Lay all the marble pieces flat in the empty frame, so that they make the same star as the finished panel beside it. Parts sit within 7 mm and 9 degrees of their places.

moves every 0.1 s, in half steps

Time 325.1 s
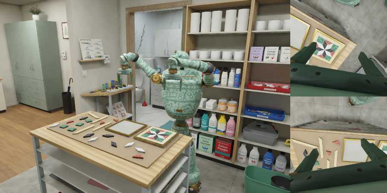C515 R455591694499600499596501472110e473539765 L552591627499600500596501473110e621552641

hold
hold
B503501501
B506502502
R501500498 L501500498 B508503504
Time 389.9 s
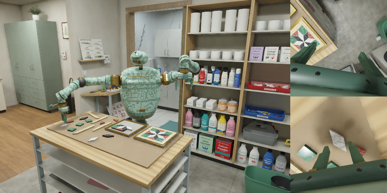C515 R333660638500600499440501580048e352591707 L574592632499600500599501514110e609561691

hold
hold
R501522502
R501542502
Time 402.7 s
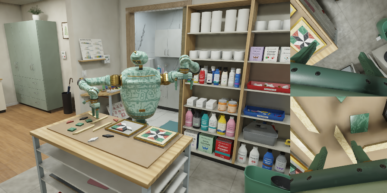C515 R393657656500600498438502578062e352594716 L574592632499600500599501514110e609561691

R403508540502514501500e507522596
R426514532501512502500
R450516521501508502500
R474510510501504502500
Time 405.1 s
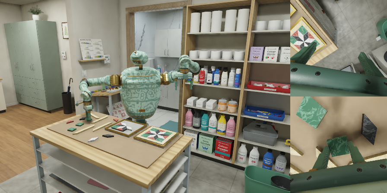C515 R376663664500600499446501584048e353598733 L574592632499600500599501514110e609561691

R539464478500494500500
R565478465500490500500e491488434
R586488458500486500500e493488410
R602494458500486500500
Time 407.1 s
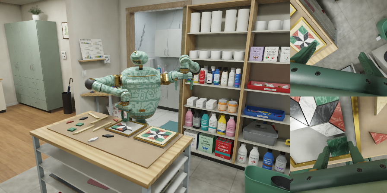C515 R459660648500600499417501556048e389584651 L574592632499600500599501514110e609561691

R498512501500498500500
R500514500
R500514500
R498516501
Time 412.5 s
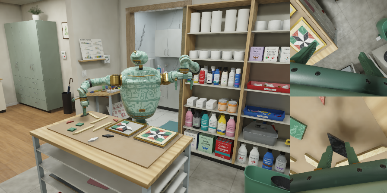C515 R364659675500600500456500590033e359601748 L574592632499600500599501514110e609561691

R579490444500486500500e471484423
R595496439500484500500e471484406
R601498438499484498500e476480390
R605498438499484498500e483474378
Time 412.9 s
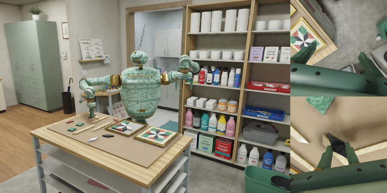C515 R387658661500600500445500583033e353597727 L574592632499600500599501514110e609561691

R608498442498484499500e495468368
R612498447498484499500
R613498453499482498500
R614498456499482498500
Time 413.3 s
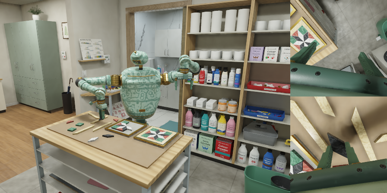C515 R412658649500600500434500575033e354590697 L574592632499600500599501514110e609561691

R616500460499484498500e553466366
R619498464499484498500
R618496468498484499500
R619498472498482499500
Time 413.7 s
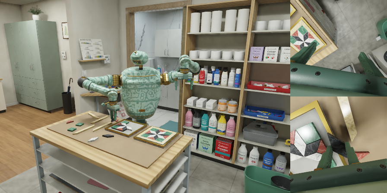C515 R438657642500600499425500566033e369584668 L574592632499600500599501514110e609561691

R620500476499482498500
R611502482499486498500
R598506486499488498500
R574510489499490498500
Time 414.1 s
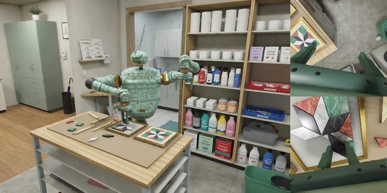C515 R459658639500600500419500559033e390583650 L574592632499600500599501514110e609561691

R550512492498492499500
R526508497
hold
hold
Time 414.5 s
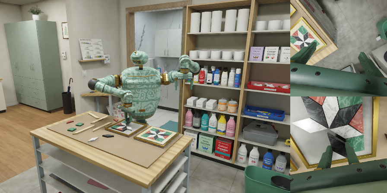C515 R466660638501600499417501556033e397584647 L574592632499600500599501514110e609561691

hold
hold
R498504499
R498510499
R498514501
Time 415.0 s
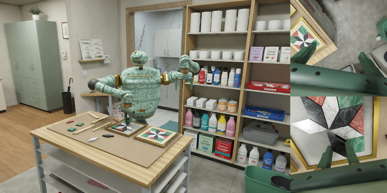C515 R465661638501600499417501556033e397585647 L574592632499600500599501514110e609561691

R498514501
R496512501
R496510501
R496504501
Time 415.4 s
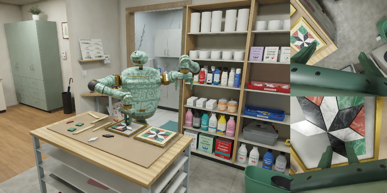C515 R465664638501600499417501556033e396587647 L574592632499600500599501514110e609561691

R498500501502500499510
R500500500502500499507
hold
hold
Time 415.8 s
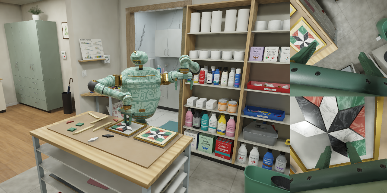C515 R465665638501600500417501556040e396587647 L574592632499600500599501514110e609561691

R499498502
hold
hold
hold
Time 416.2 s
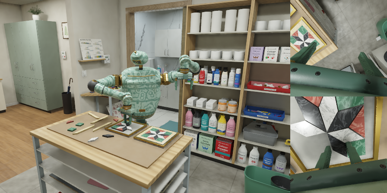C515 R464665638501600500417501556040e396587647 L574592632499600500599501514110e609561691

R500474500498500501500
R496452499
R476462497
R452484491500498500523
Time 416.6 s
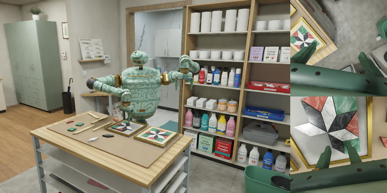C515 R461658637501600499417501556040e393583649 L574592632499600500599501514110e609561691

R419494486500496500500
R393498481500494500500e415502560
R377500479500494500500
R371500479501494502500
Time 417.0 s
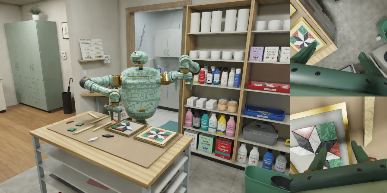C515 R440657633501600499415502552063e376584661 L574592632499600500599501514110e609561691

R369500478501494502500
R366500476500492500500
R366500476500492500500
R366500476499494502500
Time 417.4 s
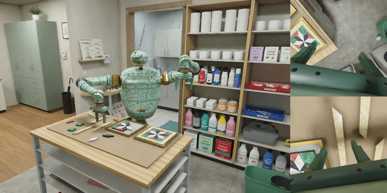C515 R411657628501600499412502548063e361588680 L574592632499600500599501514110e609561691

R366498476499494502500
R368498476501494502500
R368500476501494502500
R368500476499494502500
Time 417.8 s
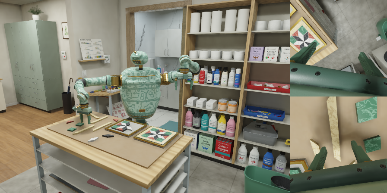C515 R382657623501600499410501544063e357589690 L574592632499600500599501514110e609561691

R377504477499494502500
R394508481501494502500e501494496
R421512485
R446512486498498501500
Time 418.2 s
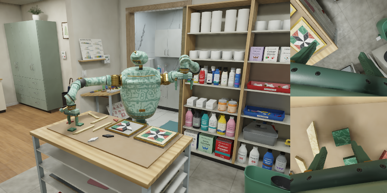C515 R357659618501600500408501540063e357589690 L574592632499600500599501514110e609561691

R471510494
hold
R500498500499500502500
hold
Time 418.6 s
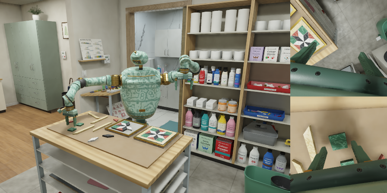C515 R355660618500600499408501540063e357590689 L574592632499600500599501514110e609561691

hold
R500522500
R502544501
R502540501
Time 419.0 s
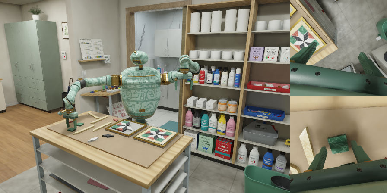C515 R355666618500600499408500540063e357590688 L574592632499600500599501514110e609561691

R500522500
R500508500
R501500502500500500500
hold
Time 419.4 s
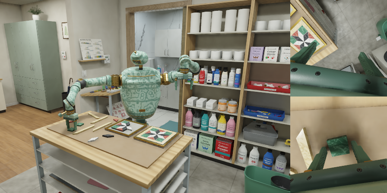C515 R355668618500600499408500539063e358591687 L574592632499600500599501514110e609561691

R500498500500500500477
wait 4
R500500500500500500490
hold
hold
hold
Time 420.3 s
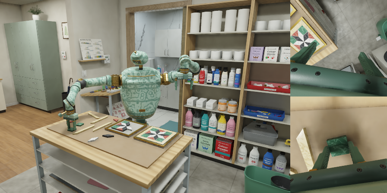C515 R355668618500600499408500540048e358591687 L574592632499600500599501514110e609561691

R500474500
R504450501
R523450500
R544464495500502500500
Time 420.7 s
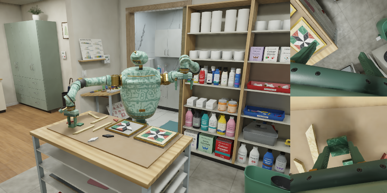C515 R357660618500600499408500540048e357590689 L574592632499600500599501514110e609561691

R572478491500504500500
R595488489502504499500
R609494487502504499500e516490462
R617498487500506500500e521488457
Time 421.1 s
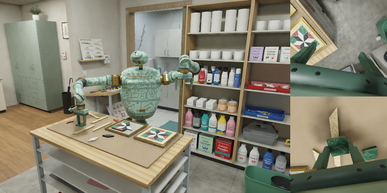C515 R377657615500600499409500542048e359588684 L574592632499600500599501514110e609561691

R619498486499506498500e527490449
R619500488499506498500e532490445
R619500488499506498500
R619498486500506500500
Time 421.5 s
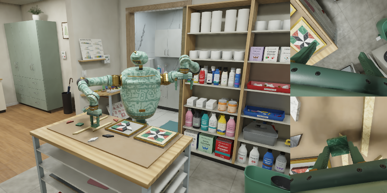C515 R407657612500600499412500547048e366586672 L574592632499600500599501514110e609561691

R619498486500506500500
R619500488499506498500
R619498488499504498500
R619498486500504500500e576486438
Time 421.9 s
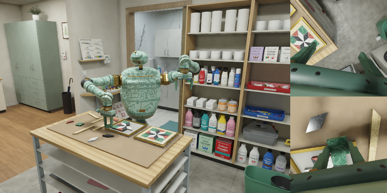C515 R430658609500600499414500550048e379585658 L574592632499600500599501514110e609561691

R619498486500506500500e585490440
R617498487499506498500e585494448
R607504488499506498500e581498458
R591506490
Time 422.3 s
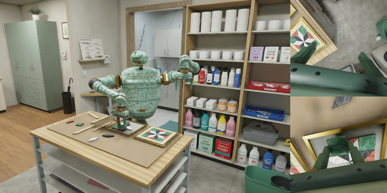C515 R458658606500600500416500555048e398583646 L574592632499600500599501514110e609561691

R569510493499502498500
R548512494498502499500
R524508497
hold
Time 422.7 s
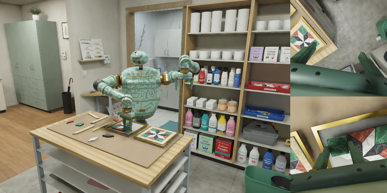C515 R467660605500600499417501555048e408585643 L574592632499600500599501514110e609561691

R499498502500500500500
hold
hold
R500502500
R498508499
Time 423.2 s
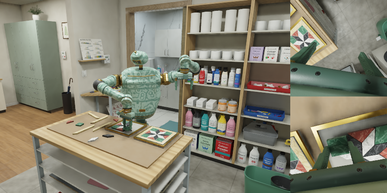C515 R467661605500600499417501555048e408585643 L574592632499600500599501514110e609561691

R498514499
R500514500
R499512504
R498508507
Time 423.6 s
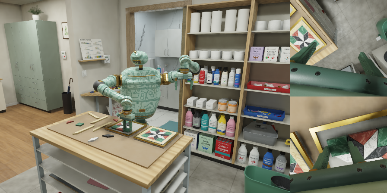C515 R467664605500600499417501555048e408587643 L574592632499600500599501514110e609561691

hold
R499500504502500499510
R501500502502500499507
hold
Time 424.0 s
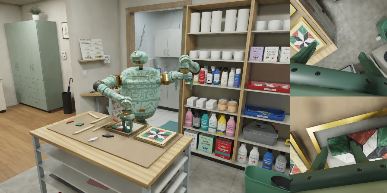C515 R467665606501600500417500556055e408587643 L574592632499600500599501514110e609561691

hold
hold
hold
R501474502498500501500
R498452499498502501500
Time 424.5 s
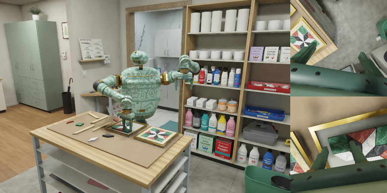C515 R467661606500600499417501556055e408586643 L574592632499600500599501514110e609561691

R483460492500510500500
R465482485500520500493
R443496475500530500500
R428498467500540500500e467490514
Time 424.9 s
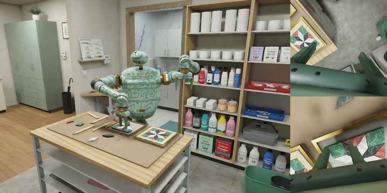C515 R457657601500600499428501570048e403583644 L574592632499600500599501514110e609561691

R418498461500548500500
R413500459500550500500
R417504464500546500500
R426508467500540500500
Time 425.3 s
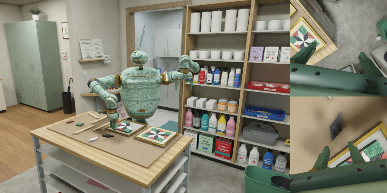C515 R441657593501600499454501589048e396583647 L574592632499600500599501514110e609561691

R445512474500532500500
R464514483501522502500
R483508492499510502500
hold
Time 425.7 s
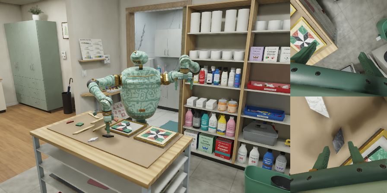C515 R432660589500600500470501596048e394585648 L574592632499600500599501514110e609561691

hold
hold
R500522500
R500542500
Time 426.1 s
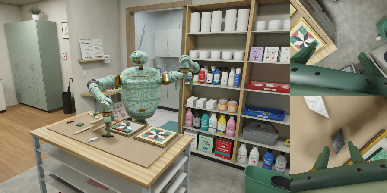C515 R432664589500600499470501596048e395586648 L574592632499600500599501514110e609561691

R500538500
R501522502
R501508502
hold
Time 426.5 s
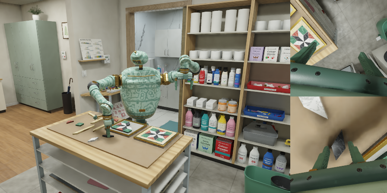C515 R432668589500600499470501595048e396589647 L574592632499600500599501514110e609561691

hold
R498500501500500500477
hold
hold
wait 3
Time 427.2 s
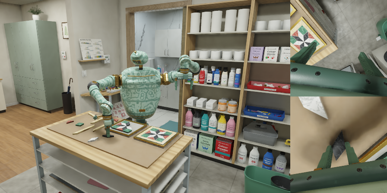C515 R432668589500600499470501595033e395589647 L574592632499600500599501514110e609561691

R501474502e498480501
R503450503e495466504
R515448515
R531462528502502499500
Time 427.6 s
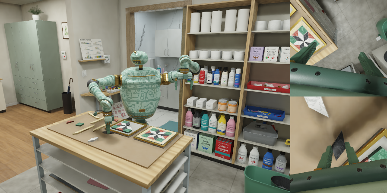C515 R433661590500600499470501596033e394584648 L574592632499600500599501514110e609561691

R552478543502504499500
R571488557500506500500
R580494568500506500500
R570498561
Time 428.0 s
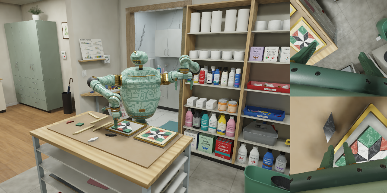C515 R448657602500600499474501597025e396579648 L574592632499600500599501514110e609561691

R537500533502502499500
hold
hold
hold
